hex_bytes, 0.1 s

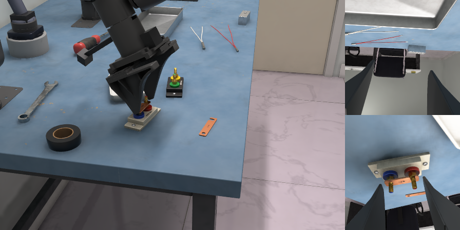R -62 371 677, 44 88 -19, 41 -1 91, 55. L -37 289 1257, 74 65 -20, 35 -10 93, 75. Camera 410, -1 51 86, 100 1 0

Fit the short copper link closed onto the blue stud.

800800800800800800395800800800800800800000
